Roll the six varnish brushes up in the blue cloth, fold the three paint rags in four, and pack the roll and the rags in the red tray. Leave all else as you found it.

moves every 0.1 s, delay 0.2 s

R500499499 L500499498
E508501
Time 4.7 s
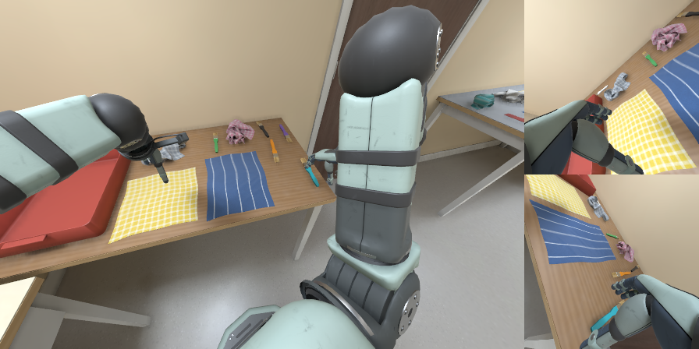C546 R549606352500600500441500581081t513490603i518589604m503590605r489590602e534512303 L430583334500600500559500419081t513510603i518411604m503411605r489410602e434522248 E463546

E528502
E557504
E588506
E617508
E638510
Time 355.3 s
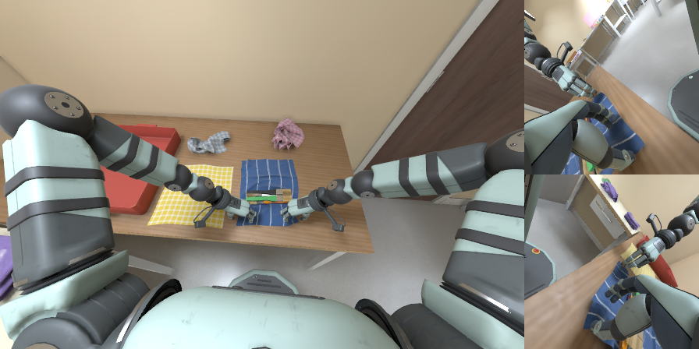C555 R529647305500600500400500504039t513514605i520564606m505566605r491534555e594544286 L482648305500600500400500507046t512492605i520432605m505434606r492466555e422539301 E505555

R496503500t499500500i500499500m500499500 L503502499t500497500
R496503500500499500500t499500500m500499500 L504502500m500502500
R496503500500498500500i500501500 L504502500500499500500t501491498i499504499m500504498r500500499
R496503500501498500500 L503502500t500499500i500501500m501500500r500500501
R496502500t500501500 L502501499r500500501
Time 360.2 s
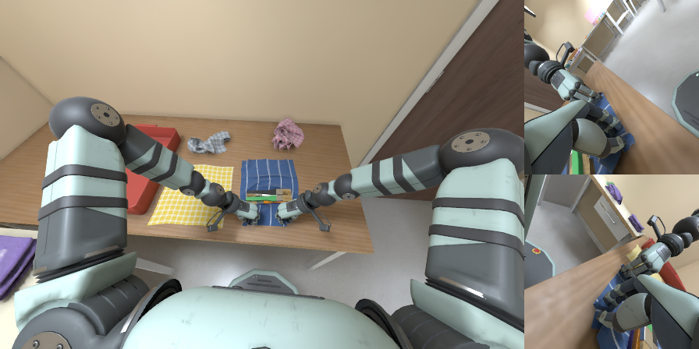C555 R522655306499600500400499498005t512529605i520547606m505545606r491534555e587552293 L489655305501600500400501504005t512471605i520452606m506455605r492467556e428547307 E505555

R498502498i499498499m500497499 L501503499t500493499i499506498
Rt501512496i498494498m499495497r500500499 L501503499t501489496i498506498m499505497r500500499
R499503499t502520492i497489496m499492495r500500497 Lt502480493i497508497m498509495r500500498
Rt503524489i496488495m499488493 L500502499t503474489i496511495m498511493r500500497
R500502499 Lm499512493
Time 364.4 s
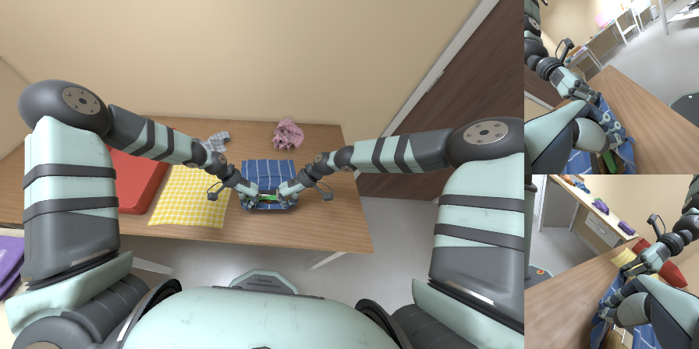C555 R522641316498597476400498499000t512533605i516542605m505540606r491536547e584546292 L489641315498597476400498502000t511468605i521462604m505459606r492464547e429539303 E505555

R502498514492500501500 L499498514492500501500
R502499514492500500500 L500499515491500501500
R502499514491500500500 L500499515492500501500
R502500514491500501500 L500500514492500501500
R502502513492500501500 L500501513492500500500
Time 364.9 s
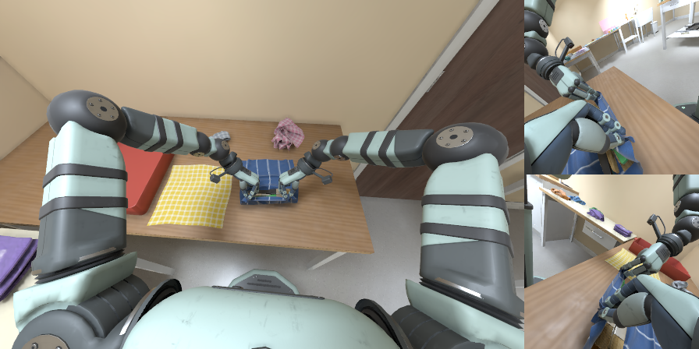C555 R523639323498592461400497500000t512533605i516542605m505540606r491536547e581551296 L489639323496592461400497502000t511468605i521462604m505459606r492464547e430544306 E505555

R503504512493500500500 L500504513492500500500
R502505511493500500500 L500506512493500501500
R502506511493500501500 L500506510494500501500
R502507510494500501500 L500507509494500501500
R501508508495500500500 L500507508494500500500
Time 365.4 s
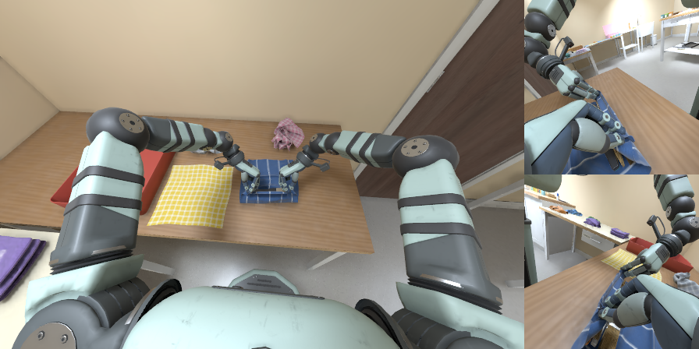C555 R524641330496585448400496500000t512533605i516542605m505540606r491536547e575561300 L489641330495585448400496503000t511468605i521461604m505459606r492464547e434554310 E505555

R501508506495500500500 L500507507495500500500
R501508505496500500500 L500508506497500500500
R502507504497500500500 L500508505497500501500
R501503502
hold
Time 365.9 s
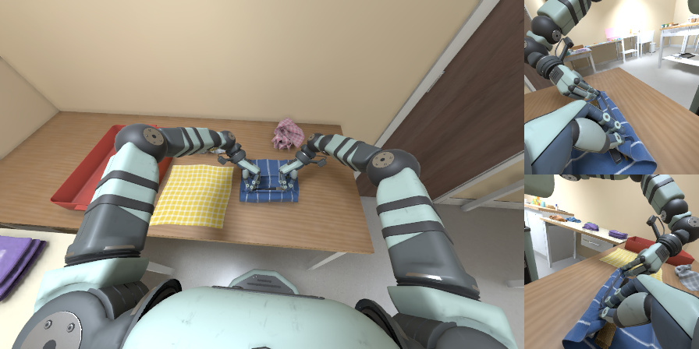C555 R524645334496580440400495501000t512533605i516542605m505540606r491536547e569573302 L490645334495580440400496503000t511468605i521461604m505459606r492464547e438565312 E505555

hold
R501500498
hold
hold
hold
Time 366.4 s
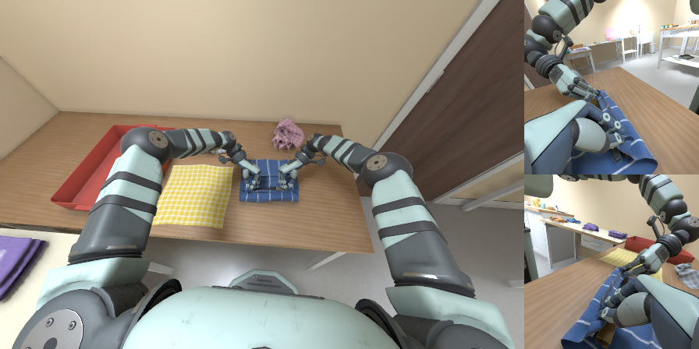C555 R524646335495579439400495501000t512533605i516542605m505540606r491536547e567576302 L490646335494579439400495503000t511468605i521461604m505459606r492464547e439567312 E505555

R501499497 L499500498
R500499496 L499500496 B502500500
R501499494 L499499494 B504500500
R501499493 L499499493 B506500500
R501500492 L499500492 B508501500
R501500490 L499500490 B509501500
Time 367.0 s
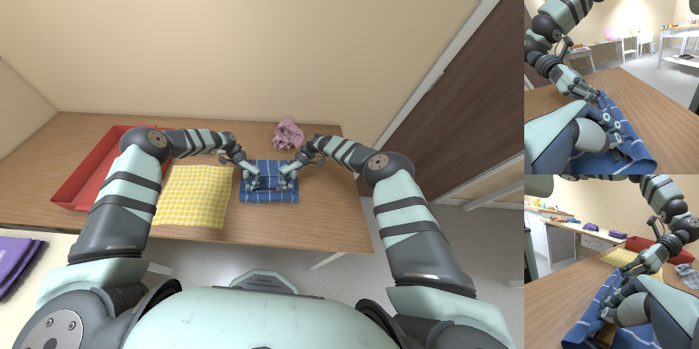C555 R524646334496579439400495501000t512533605i516542605m505540606r491536547e568575302 L490646334494579439400495503000t511468605i521461604m505459606r492464547e438567313 E505555

R500499489 L499500489 B510500500
R500499487 L499499487 B512500500
R501499486 L499499486 B513501500
R501499485 L499499485 B513501500
R500499484 L498499484 B514501500
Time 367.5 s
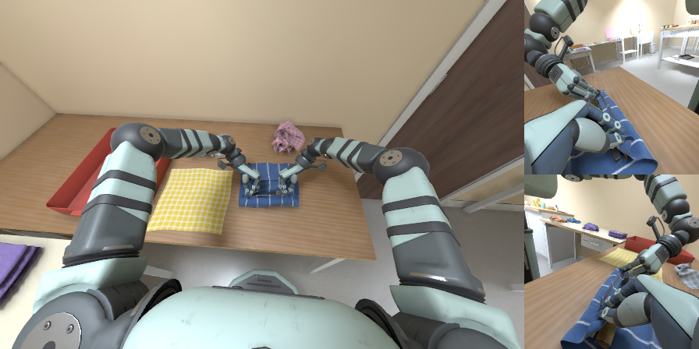C555 R524646329496579439400495501000t512533605i516542605m505540606r491536547e572571301 L490646329494579439400495503000t511468605i521461604m505459606r492464547e436563312 E505555

R500500483 L498499483 B515501500
R500500483 L499500483 B516501500
R500500483 L499500483 B516500500
R501499483 L499500483 B516500500
R501499483 L499499483 B516501500
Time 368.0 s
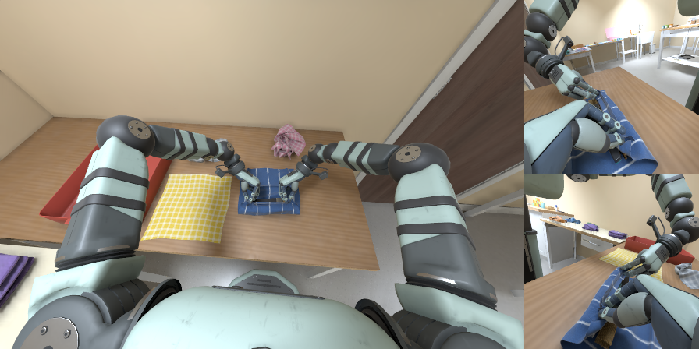C555 R524646321496579439400495501000t512533605i516542605m505540606r491536547e577566300 L489646321494579439400495503000t511468605i521461604m505459606r492464547e434559311 E505555

R500499483 L499499483 B516501500
R500499484 L498499483 B515501500
R500499484 L498499484 B514501500
R500499484500500500500 L499500485 B513501500
R500499486e507500497 L499500486 B513500500
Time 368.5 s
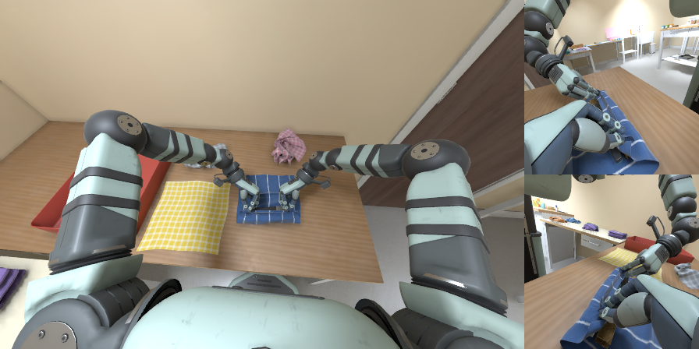C555 R524646313496579439400495501000t512533605i516542605m505540606r491536547e580562298 L489646312494579439400495503000t511468605i521461604m505459606r492464547e432555309 E505555

R501500488 L499499488 B511500500
R501500489 L499499489 B510500500
R500499490 L499499490e495501499 B508501500
R500499491 L499499491e495501499 B507501500
R500500493 L499500493e498501500 B505500500
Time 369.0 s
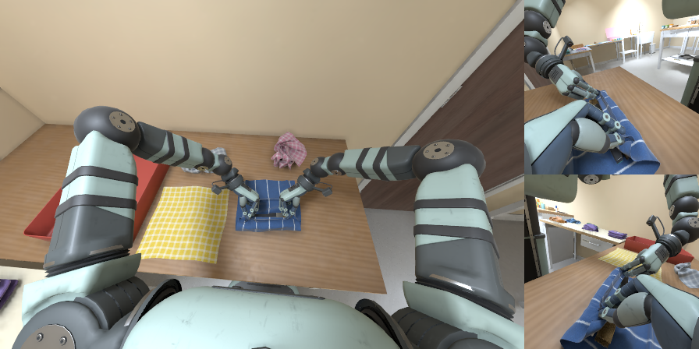C555 R523646306495579439400495501000t512533605i516542605m505540606r491536547e583561296 L489646306494579439400495503000t511468605i521461604m505459606r492464547e430553308 E505555

R500500495 L499500495e500501500 B504500500
Le500501500
R501499498
hold
hold
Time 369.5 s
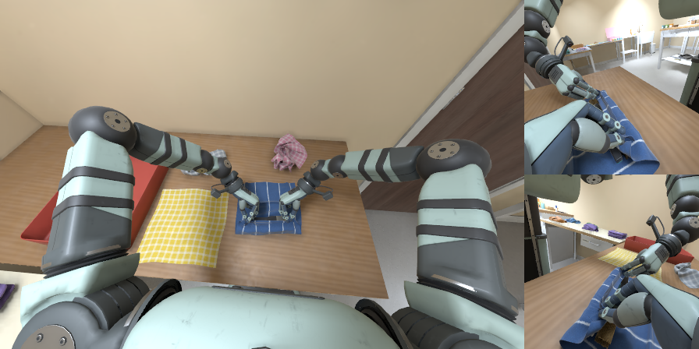C555 R523646304495579439400495501000t512533605i516542605m505540606r491536547e584560296 L488646303494579439400495503000t511468605i521461604m505459606r492464547e429552308 E505555

hold
hold
Re495498502
Re491494503
Re488493504
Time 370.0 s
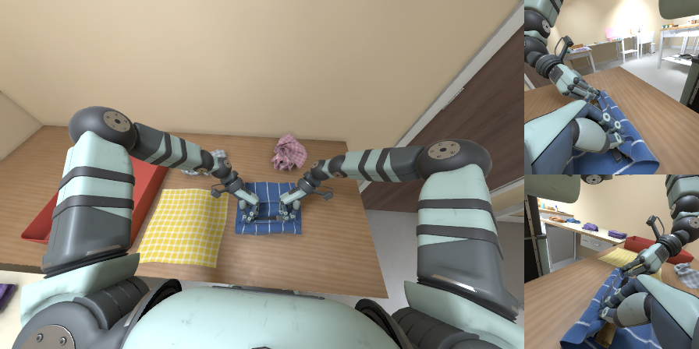C555 R523646304495579439400495501000t512533605i516542605m505540606r491536547e585560296 L488646304494579439400495503000t511468605i521461604m505459606r492464547e429553308 E505555

Re485493505
Re485494505
Re485495504 L500499499
R500499499499500500500e487499504 L500500499499500500500
R500500499496500500500e493507504 L500500499496500500500
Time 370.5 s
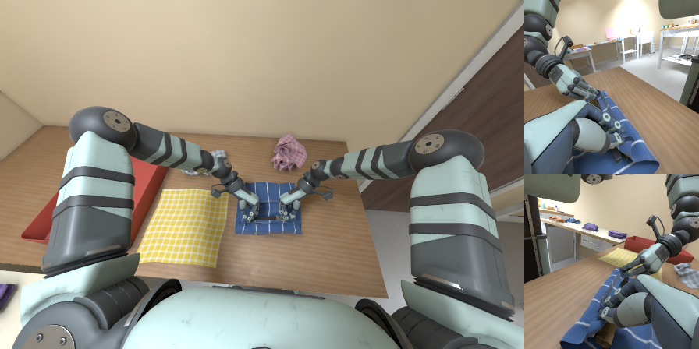C555 R523646304496579439400495501000t512533605i516542605m505540606r491536547e578556298 L489646303494579439400495503000t511468605i521461604m505459606r492464547e429553308 E505555

R500500499493500500500 L500500500493500500500
R501501500491501500500 L500501500491500500500
R501501501490501501500 L501501500490501500500
R501501501489500501500 L501501501489501501500
R500501501488500501500 L500501501488500501500
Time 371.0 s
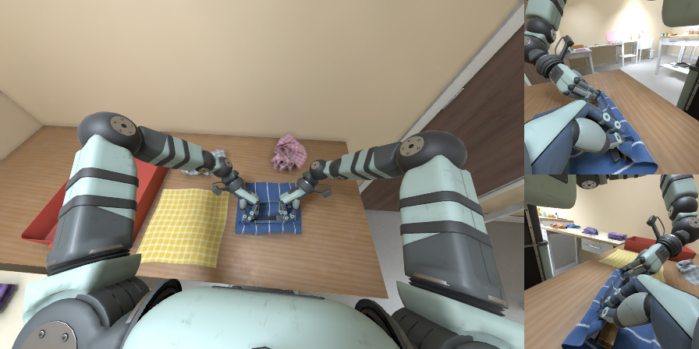C555 R523646304495573432400495502000t512533605i516542605m505540606r491536547e576559299 L489646304495573432400496503000t511468605i521461604m505459606r492464547e429557309 E505555

R500502501488501501500 L500501500488500500500
R500502501488501500500 L500502500488500500500
R500501501488500500500 L500502501488500501500
R501502501488500501500 L500502501488501501500
R501502501488501501500 L500502502488501500500
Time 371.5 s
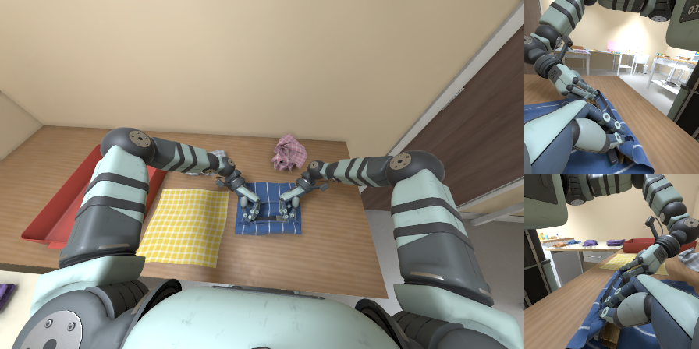C555 R523647304493556417400494504000t512533605i516542605m505540606r491536547e578573299 L489647304493555417400496505000t511467605i521461604m505459606r492464547e430567311 E505555

R501502501488501500500 L500503502488500500500
R500502501489500500500 L499503501489500500500
R499503501489500500500 L499502501490500500500
R500502501490500500500 L500502502490500500500
R501502501492500500500 L500502501492500500500
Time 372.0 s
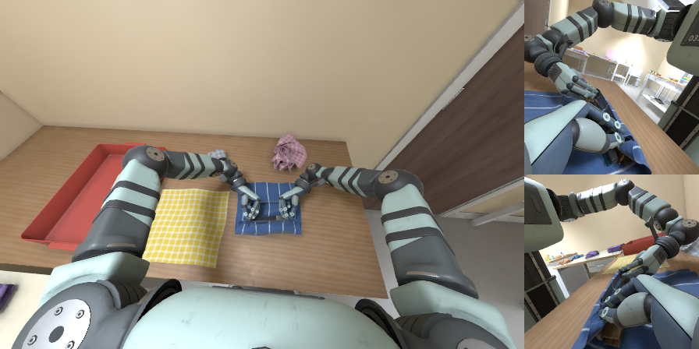C555 R523647305492535407400495506000t512533605i516542605m505541606r491536547e577587298 L489648305492535407400496507000t511467605i521461604m505459606r492464547e432580311 E505555

L500501500496500500500
hold
hold
R500499499
R500499500499500501500e496511498 L500499500499500500500
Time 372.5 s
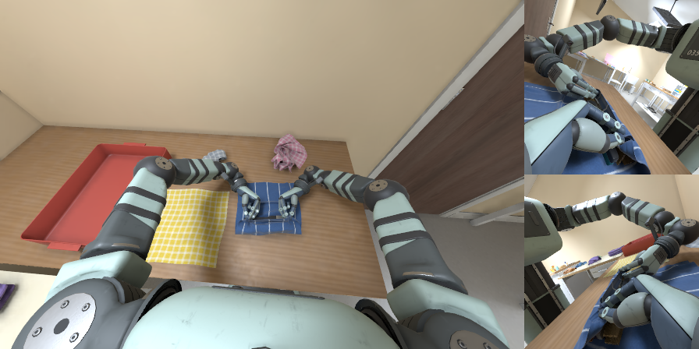C555 R523648306492524403400495507000t512533605i516542605m505541606r491536547e575594297 L489648306492524403400497507000t511467605i521461604m505459607r492464547e434587310 E505555

R500499501498500501500e495515497 L500499502498500501500
R501500502498500500500e494512498 L500500502498500501500
R501500502498500500500e493508499 L500500502498500500500
R500499502497500500500e492509499 L500499502498500500500
R500499502 L500499502498500500500
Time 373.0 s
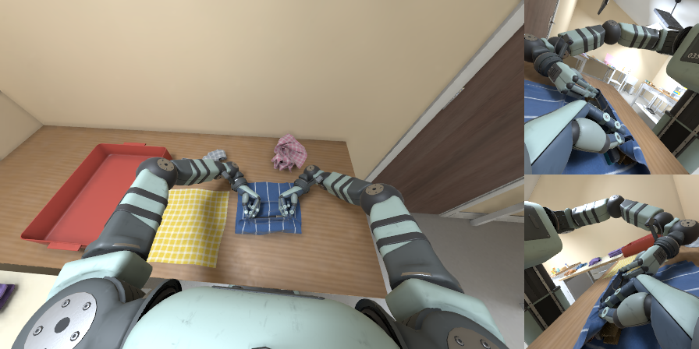C555 R523648308492522403400495507000t512533605i516542605m505541606r491536547e574597296 L489648307492522403400496507000t511467605i521461604m505459607r492464547e434589310 E505555

R500500500499500500500
R500499499
hold
hold
R501499498t503522491 L499500499m499512493
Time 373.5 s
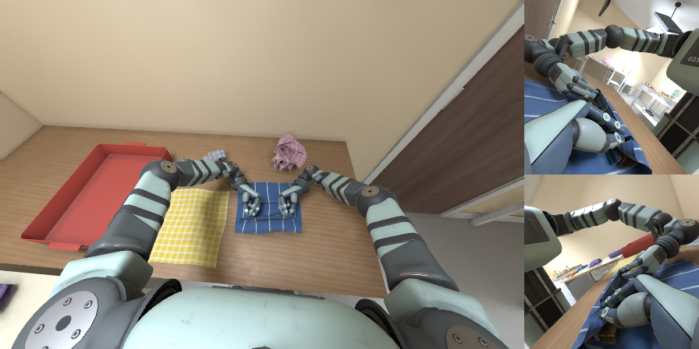C555 R523648309492519402400495508000t512533605i516542605m505541606r491536547e572600295 L489648308492519402400496507000t511467605i521461604m505459607r492464547e436591309 E505555

Rt502514494i502493497m499497496r500499502 Lt503486494i498501499m500504496r500500502
R502499499t501497499i503507500m500511499r500499504 L498499499t501503499i500490502m501490499r500502505
Rt500484500i503519500m500521500r500497506 Lt501516500i500479501m500482500r500502506
R501499499t500481500i501518500m500521500r500498506 L498499500t500519500i499477500m500480499r500501505
R501499499t500485500i501515499m500513500r500499505 Li499485499m500487499r500500504
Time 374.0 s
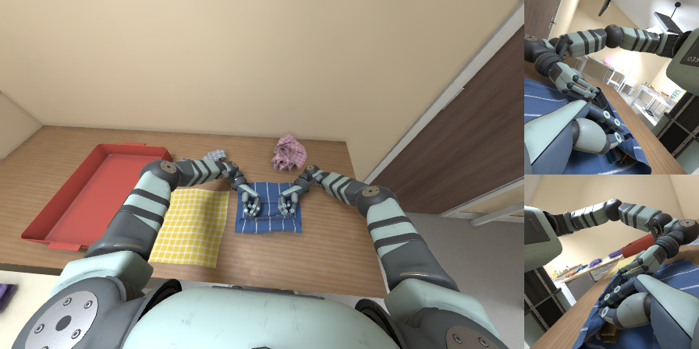C555 R524648309492519402400495508001t513532604i519545605m505546605r492535550e572599295 L489648308492519402400496507000t513467604i521455606m506453606r492465550e436591309 E505555

R502499500t500494500i500506500m500504500 L499500500t500506500
Ri500502500 L499499500m500499500
L500499499
hold
hold
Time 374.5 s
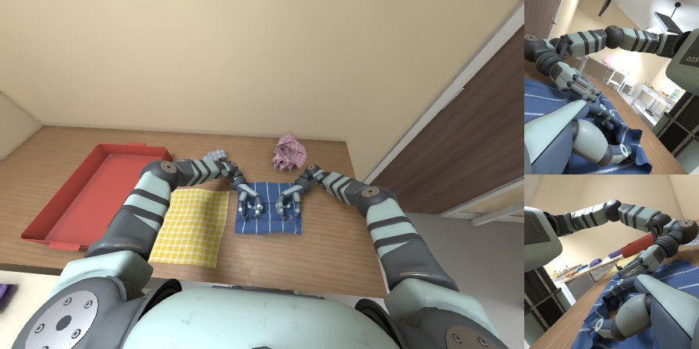C555 R524648309492519402400495508035t513516605i520563605m505563605r492533556e572600295 L488648309492519402400496507034t513484605i520437605m506437605r492466555e435591309 E505555

Li500501500
hold
hold
hold
hold
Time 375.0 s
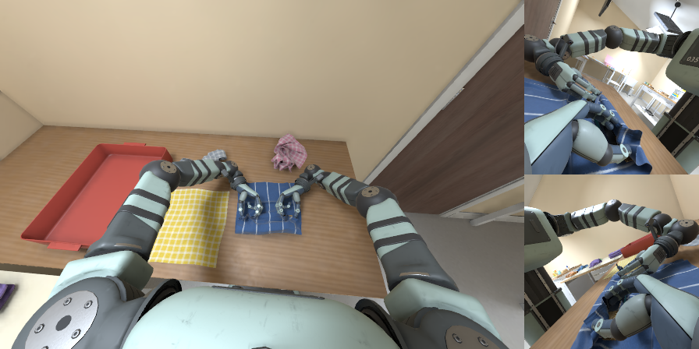C555 R524648309492519402400495508035t513516605i520563605m505563605r492533556e572600295 L488648309492519402400496507034t513484605i520438605m506437605r492466555e435591309 E505555

hold
R502495501506500499500 L499495501506500500500
R504491503511500499500 L497491504511500499500
R505489506514500498500 L497489507514500499500
R504489507515500498500 L497489508515500499500
R503489509516500498500 L496489510516500499500
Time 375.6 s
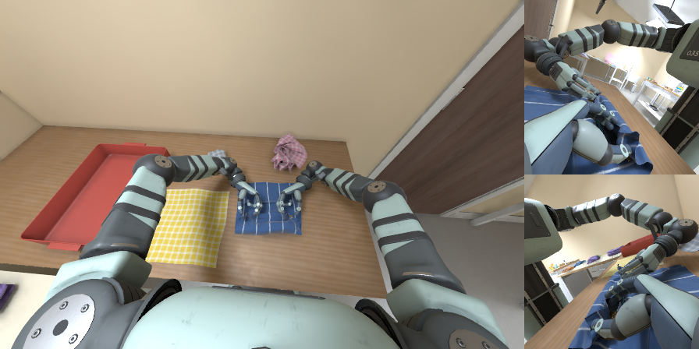C555 R526646310492529405400496507035t513516605i520563605m505563605r492533556e574595296 L488646310493530405400497507034t513484605i520438605m506437605r492466555e434586310 E505555

R503490511517501498500 L496490512517500498500
R502489513518501498500 L496489514518500498500
R502489515519500498500 L496489516519500499500
R502490517519499499500 L496490517519500499500
R501491519519500499500 L497491518519500499500
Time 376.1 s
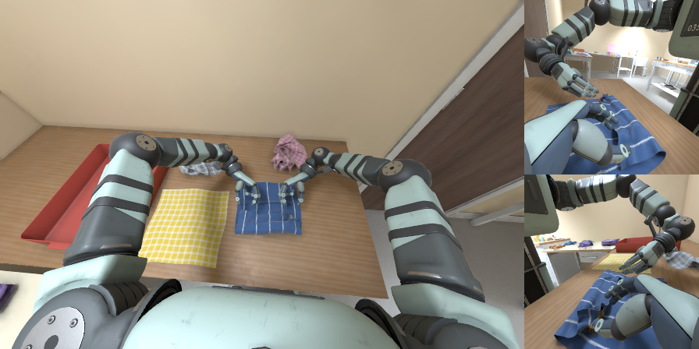C555 R527642318493559419400498507035t513516605i520563605m505563605r492533556e577578299 L486642318494559419400497506034t513484605i520438605m506437605r492466555e432570311 E505555

R501493519519500498500 L497493519519500499500
R501495519518500498500 L498495519518500499500
R501497519516500499500 L498498518516500498500
R500499519515500499500 L499500517514501499500
R498501518514500499500 L499501516513500499500
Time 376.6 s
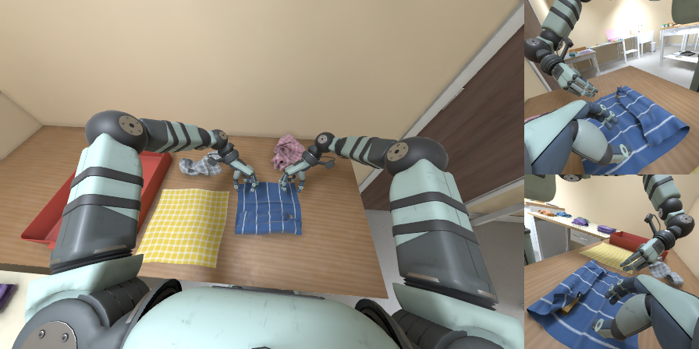C555 R528639330496583444400498505035t513516605i520563605m505563605r492533556e573563301 L484639330496583445400498505034t513484605i520438605m506437605r492466555e432556310 E505555

R497503517512500499500 L500502515513500499500
R497503516511500499500 L500503514512500499500
R497503514510500499500 L500504512510500499500
R498502508507500500500 L500502507506500500500
hold
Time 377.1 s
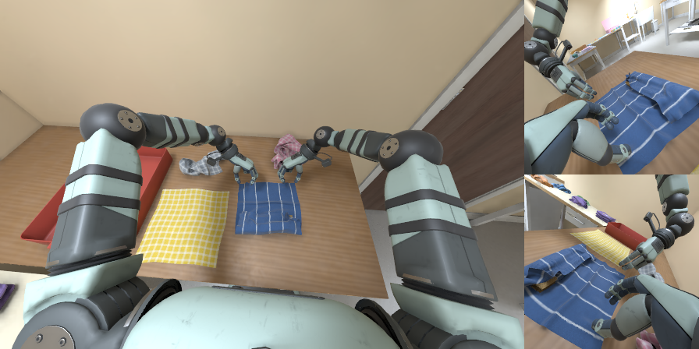C555 R527641341498594466400499505035t513516605i520563605m505563605r492533556e568560301 L484641340497594466400499505034t513484605i520438605m506437605r492466555e434552309 E505555

hold
hold
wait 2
R500499497
hold
hold
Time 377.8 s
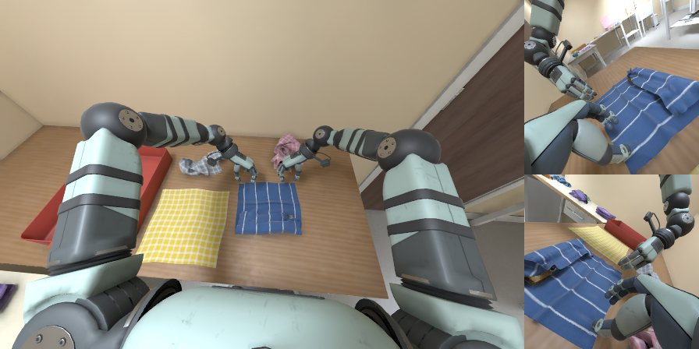C555 R527641343497595469400499505035t513516605i520563605m505563605r492533556e567559301 L484641341497595469400499505034t513484605i520438605m506437605r492466555e434551309 E505555

hold
R499506500502499501500 L501506501502498499500
R499513502504499502500 L502512503504496497500
R500516502504499503500 L502515504505495497500
R500515503504498504500 L502515504505496498500
R500514502505498504500 L502515504505496498500
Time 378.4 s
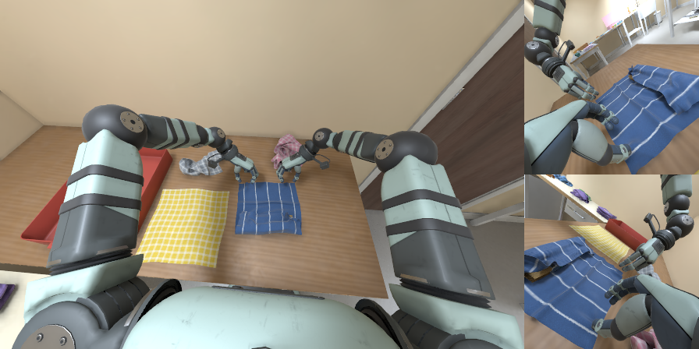C555 R526644343496596472400497504035t513516605i520563605m505563605r492533556e567561302 L484644342500596472400500502034t513484605i520438605m506437605r492466555e434553309 E505555

R501513502505499503500 L502513503505496497500
R500508501 L501507501503497498500
hold
L500500499
hold
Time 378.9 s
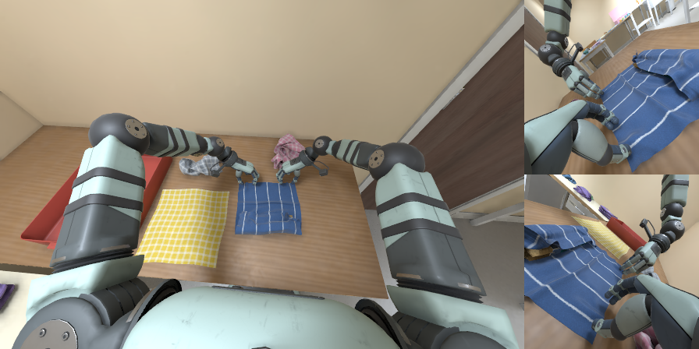C555 R527652345492597479400492501035t513516605i520563605m505563605r492533556e568569302 L486651345506598480400505495034t513484605i520438605m506437605r492466555e432557310 E505555

R501500498
R501502498 L501502499
R501505498 L501505499
R500506498501500500500 L500506498
R500505498 L500506498
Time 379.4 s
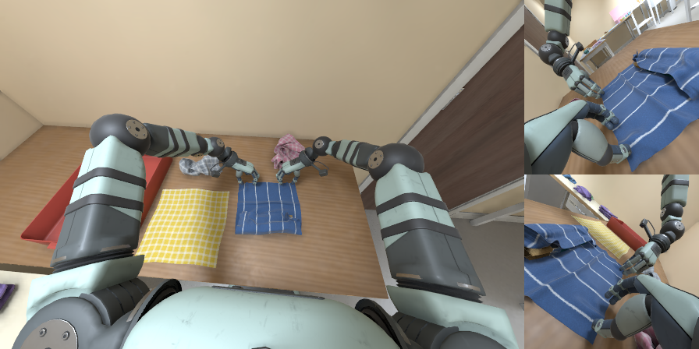C555 R527652345492597479400492501035t513516605i520563605m505563605r492533556e568569302 L486652345506598480400505494034t513484605i520438605m506437605r492466555e432558310 E505555

L500503498500500501500
L500500499
hold
hold
R500500498
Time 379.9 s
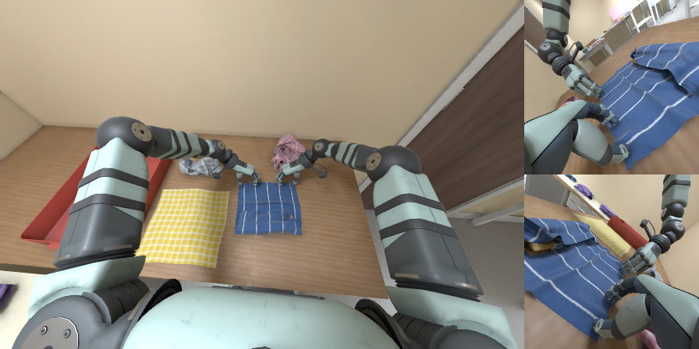C555 R527655345492598479400492501035t513516605i520563605m505563605r492533556e567571302 L486655345505598480400504495034t513484605i520438605m506437605r492466555e433560311 E505555

R500501498 L500501498
R500502498 L500502498
R500502498 L501502498
L501503498
L500504499
R500503498
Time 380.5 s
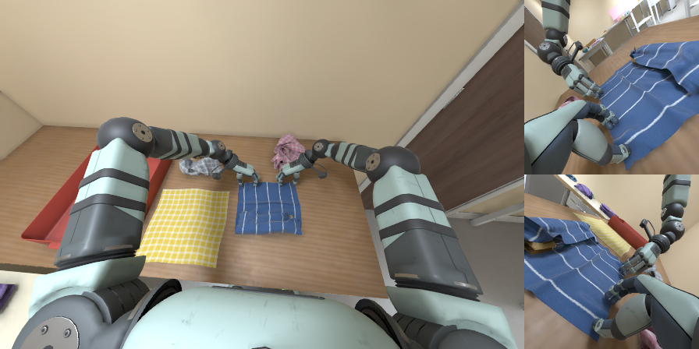C555 R527655345492598480400492501035t513516605i520563605m505563605r492533556e567571302 L486655345505598480400504495034t513484605i520438605m506437605r492466555e433560311 E505555

L500503498
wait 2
R500502497t500502500i500498500m500498500 Lt500498500i500501500m500502500
R499502497t500505500i500495500m500495500 L501502499t500495500i500504500m500505500
R498502498t500505500i500495500m500495500 L502502499
R497501498t500505500i500495500m500495500 L502502499t500495500i500504500m500505500
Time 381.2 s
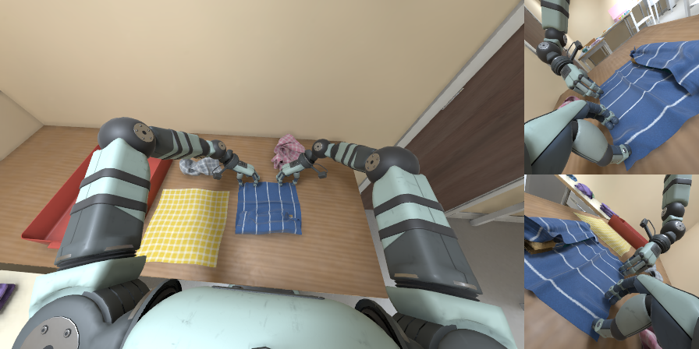C555 R527655346492598480400492501034t513516605i520562605m505562605r492533556e567571303 L486655345505598480400504495034t513484605i520438605m506437605r492466555e434560311 E505555

R497501498t499505500i500495500m500495500 L502502498t499495500i500504500m500505500
R497501498t499504500i500495500m500495500 L502502498t499495500i500504500m500505500
R497501498t499505500i500494500m500494500 L503502499t499495500i500504500m500505500
R497501498t499504500i500494500m500494500 L503502499t499495500i500504500m500505500
R498502498t500505500i500494500m500494500 L502502499t499495500i500504500m500505500
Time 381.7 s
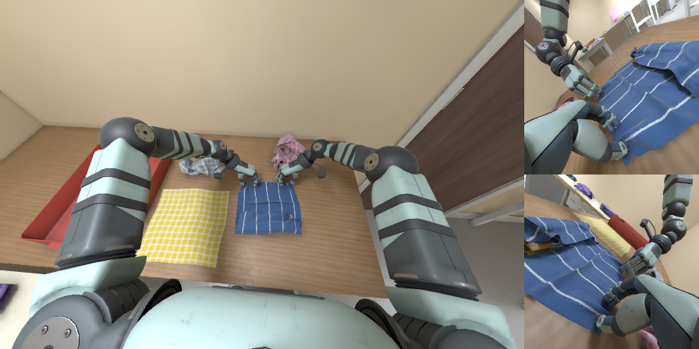C555 R526655345492598480400492501019t513523605i520554606m505554606r492533556e567571303 L487655345505598480400504495022t513479605i520444605m506445605r492466555e434560311 E505555

R498502498t500505500i500494500m500494500 L502502499t499495500i500504500m500505500
R497502498t500505500i500494500m500494500 L502502499t499494500i500504500m500505500
R498502498t499505500i500494500m500494500 L502502499t500494500i500505500m500505500
R499502498t499505500i500493499m500494500 L502502499500500500500t500494500i500505500m500505500
R499502498t500505500i500494498m500494500 L502503499t500494499i499505500m499505500
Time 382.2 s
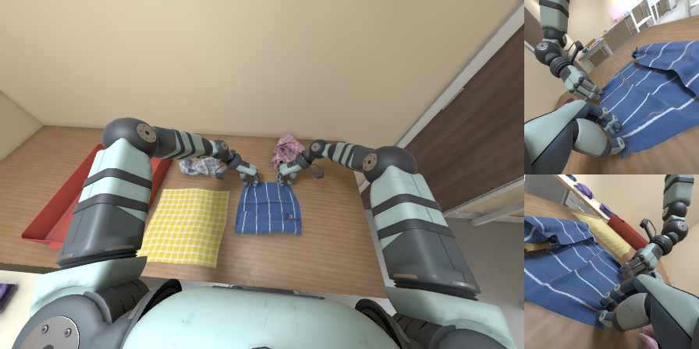C555 R524655345492598480400492501004t513529605i520546606m505546606r492533556e566571303 L489655345505598480400504495009t513473605i520450605m506452605r492466555e435561312 E505555

R499502498t500507499 Lt500493499i499505500m499505500
R498502497t500506499i499499500m500498499 L501503499i500505499m500505500
Rt501513496i498496499m499494497r500500499 L501503499t500494500i500506499m501500500
Rt502521492i496492497m499491495r500500497 Lt500496499i500503499m500501500
R499502498t502525489i496489495m498488493 Lt500487496i498506498m499504498r500500499
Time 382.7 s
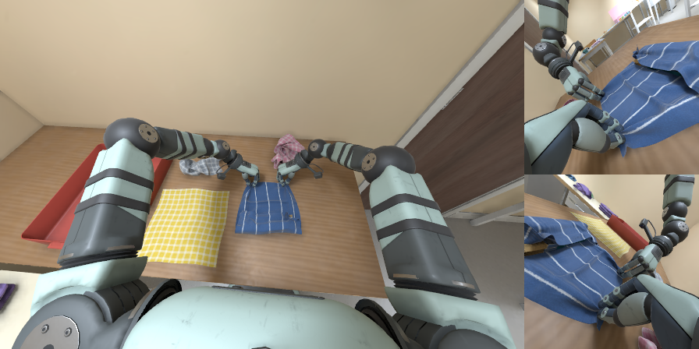C555 R523655346491598480400492501000t512531606i521540605m506541606r492533556e565571303 L490655345505598480400504495000t513468605i520456606m505458605r492466555e436561312 E505555

Lt501480492i496510496m498509496r500500497
Rr500500498 L500502498t501475489i496512495m499511494
Rr500500498 Lm500510495
Rr500500498 Lr500500498
Rr500500498 Li494510496r500500498
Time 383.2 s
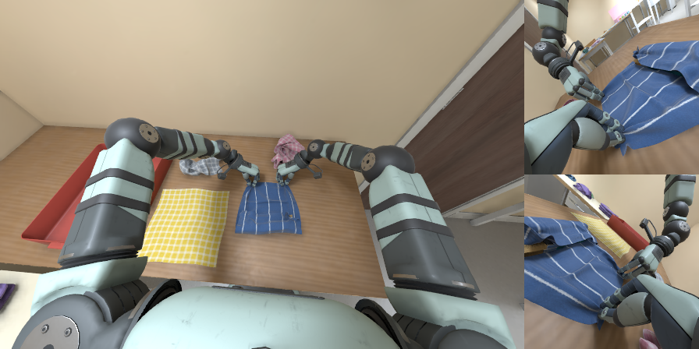C555 R522655345492598480400492501000t512531606i517541605m506541606r492533552e565571303 L490655345505598480400504495000t514466605i522457606m503461604r492466553e436561312 E505555

Rr500500498 Lr500500498
Rr500501498 Lr500500498
Rr500501498 Lr500500498
Lr500499498
R500500498r500501499 L500500499r500499498
R500498498501500500500r500501499 L500497499501500500500
R500495498502500500500r500501499 L499494498502500500500r500499499
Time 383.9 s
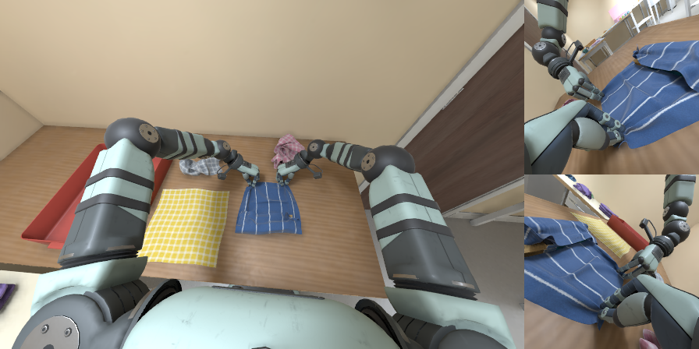C555 R522655345492598480400492501000t512531606i517541605m506541606r491535548e565571303 L490655345505598480400504495000t513464605i523458605m503462604r492465548e436561312 E505555

R500491497503500500500t503524490m498489494r500501499 L499492498503500500500t501482492i495509496m501506497
R500490497503500500500t502518494i500492497m498492496 L500491497503500499500t501488496i496506498m502503499r500499499
R500491497502500500500t501514496i501494498m499494497 L500491497503500499500t501490496m502502499
R500493498502500500500 L500492498502500500500
R500493498502499500500 L500493499502500500500
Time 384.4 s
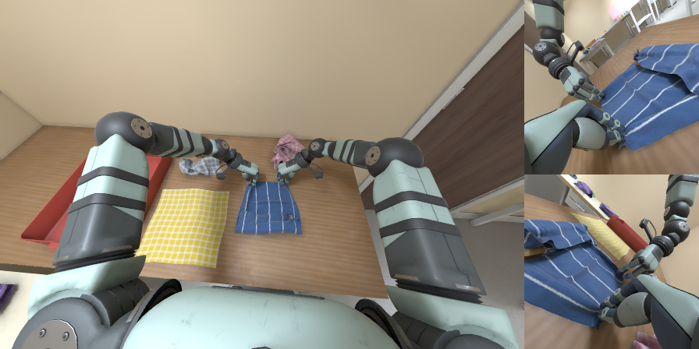C555 R522652344492598484400492501000t512531606i518541605m504541606r491536547e565565303 L490652344506599484400505495000t513464605i522457606m504461604r492464547e435557311 E505555

R500495498t501514495 L500496499t500489496
R500497498501500500500 L500498498
hold
hold
R500497497502500500500 L500495497502500500500
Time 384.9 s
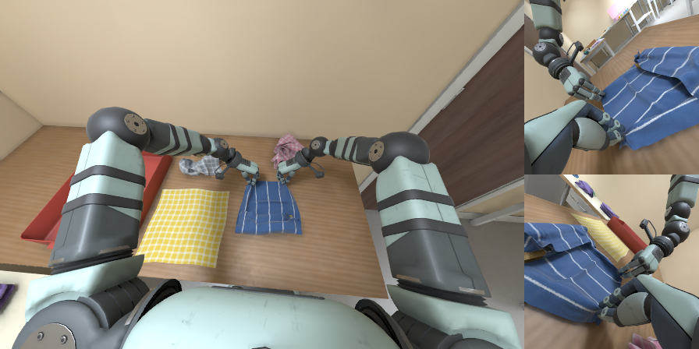C555 R522649344492599486400492500000t513531606i520540605m505541606r491536547e564561302 L490650344506599486400505495000t514464605i522457606m505461605r492464547e434554310 E505555

R501493494504500499500 L500492495504500500500
R501490492505500499500 L500490493505501500500
R500489491505500499500 L499489492505501501500
R500489492505500499500 L499489492506501501500
R501489491505500499500 L500489492506501500500
